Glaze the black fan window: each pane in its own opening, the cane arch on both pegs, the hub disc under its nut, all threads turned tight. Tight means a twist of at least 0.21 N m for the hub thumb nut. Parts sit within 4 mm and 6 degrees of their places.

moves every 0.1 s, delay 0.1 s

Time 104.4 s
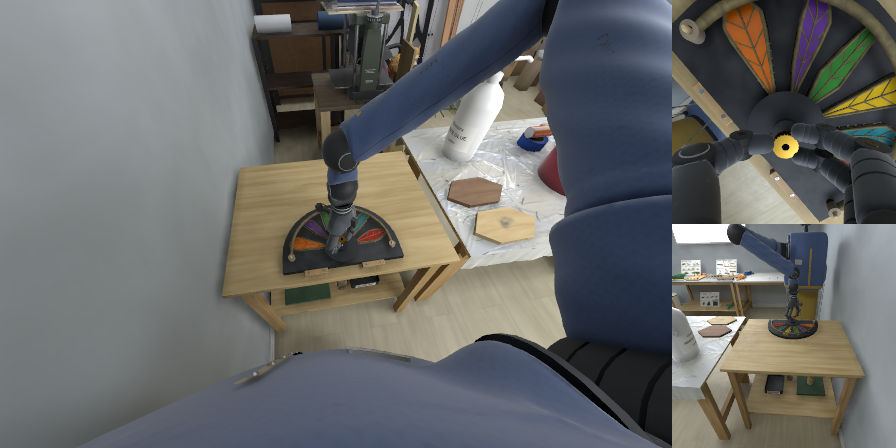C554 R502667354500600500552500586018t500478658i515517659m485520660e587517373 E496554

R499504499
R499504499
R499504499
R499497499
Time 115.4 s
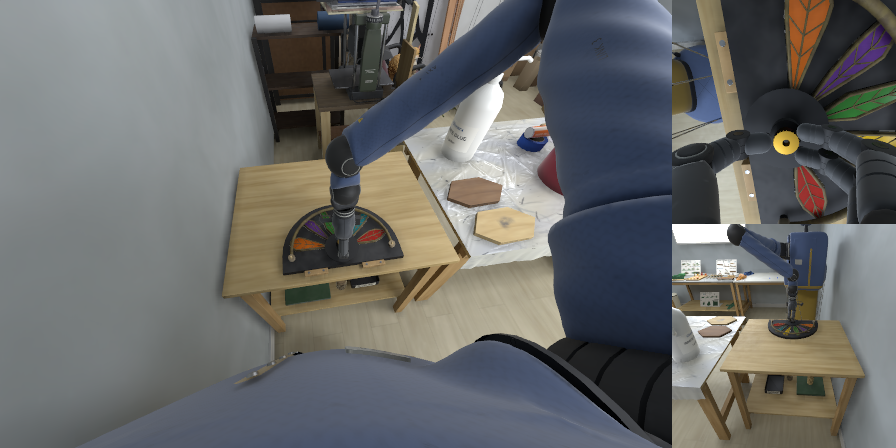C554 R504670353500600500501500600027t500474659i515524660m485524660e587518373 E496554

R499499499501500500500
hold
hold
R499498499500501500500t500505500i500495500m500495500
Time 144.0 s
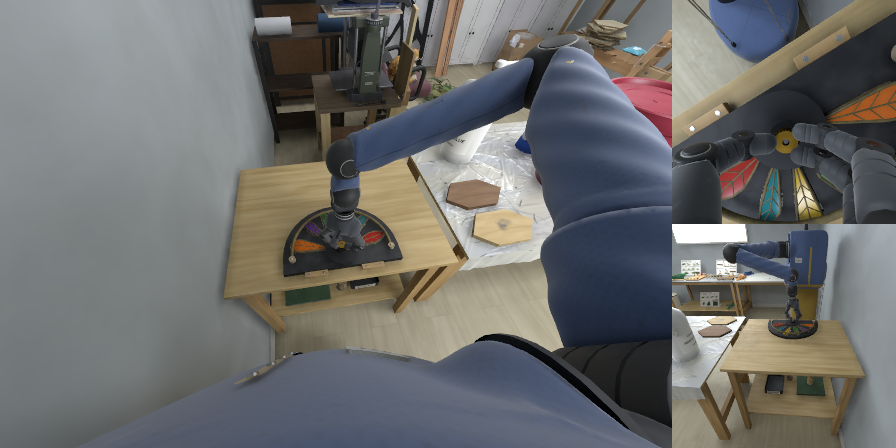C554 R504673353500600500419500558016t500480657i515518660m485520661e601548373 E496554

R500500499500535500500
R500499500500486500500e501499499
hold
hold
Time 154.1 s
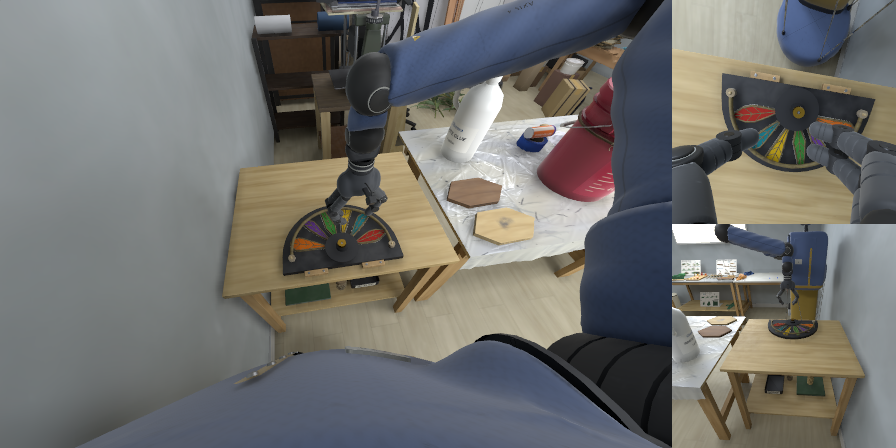C554 R517631359500600500406500466060t500458668i515540669m485541669e618511358 E496554

R533497515500479499500e533494479
R522499511500485500500e524500485
R511499505500492499500e513502493
hold
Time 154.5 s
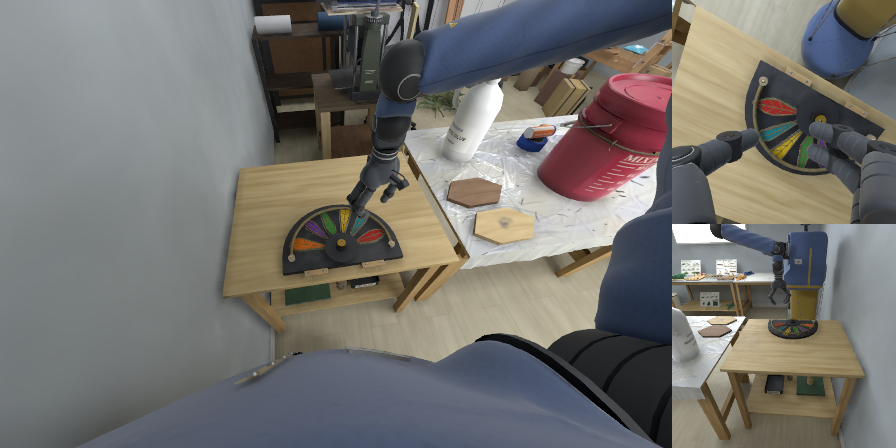C554 R527631364499600499417499445060t500458668i515540669m485541669e628509352 E496554

hold
hold
hold
hold
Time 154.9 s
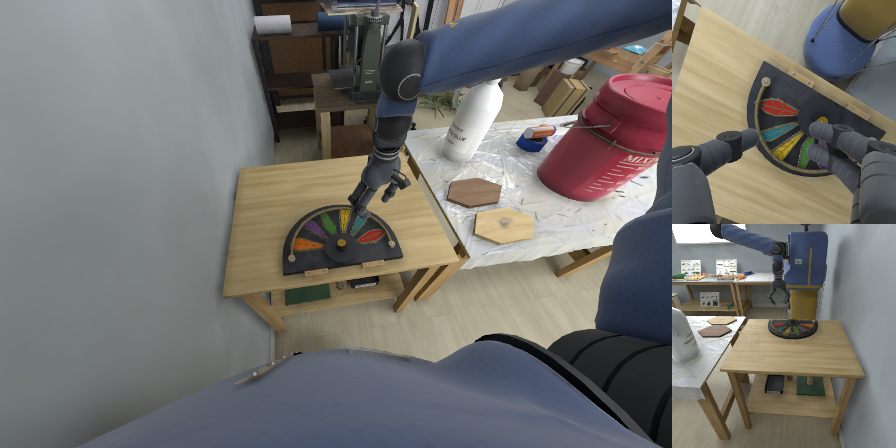C554 R528631363500600500417500445060t500458668i515540669m485541669e628509352 E496554

hold
hold
hold
hold
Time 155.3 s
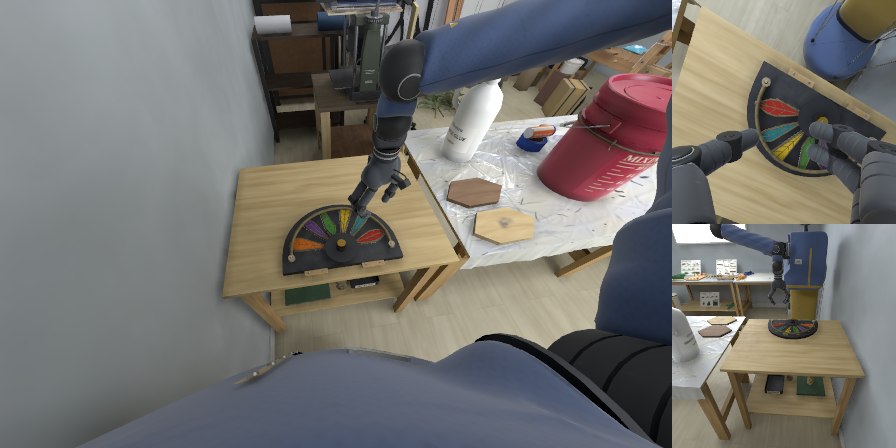C554 R528631363500600500417500445060t500458668i515540669m485541669e628509352 E496554

hold
hold
hold
hold
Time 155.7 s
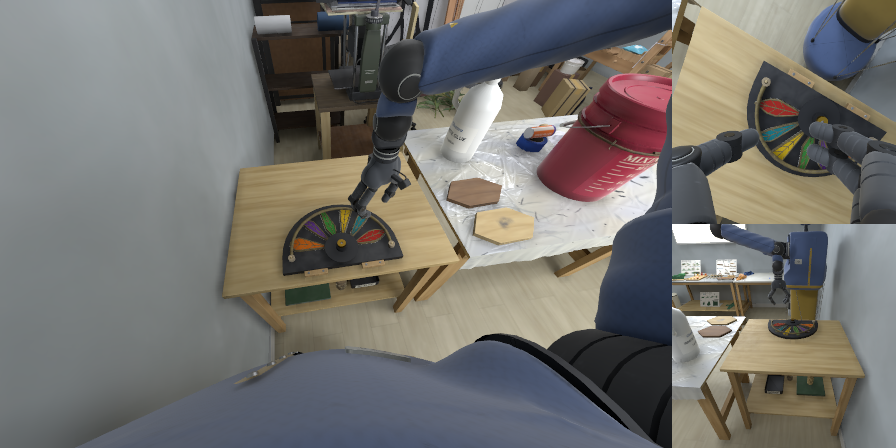C554 R528631363500600500417500445060t500458668i515540669m485541669e628509352 E496554

done
